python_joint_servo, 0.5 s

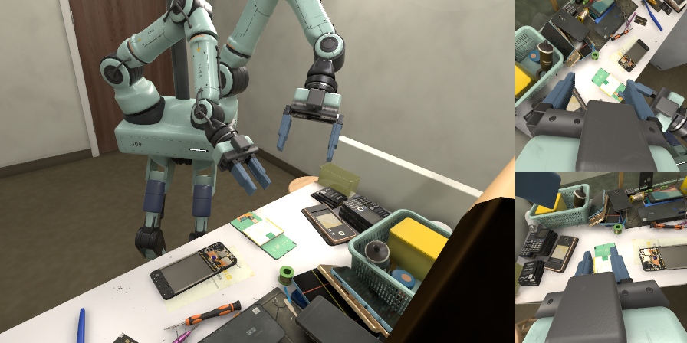R joints -83 68 -47 105 -11 -32 35, 363 301 117, 62 63 -47, 71 -71 0, 34. L joints 60 -1 25 112 41 34 -87, 371 391 220, 62 -17 -76, -27 -96 0, 92. Torso joints 293. Camera 938 299 477, -87 0 -49, -5 100 8
right.servo_j([-1.456, 1.194, -0.813, 1.825, -0.187, -0.553, 0.605])
right.gripper.move(0.034)
left.servo_j([1.044, -0.021, 0.438, 1.948, 0.709, 0.591, -1.512])
left.gripper.move(0.092)
torso.move(0.293)

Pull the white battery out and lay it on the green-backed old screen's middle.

finish()
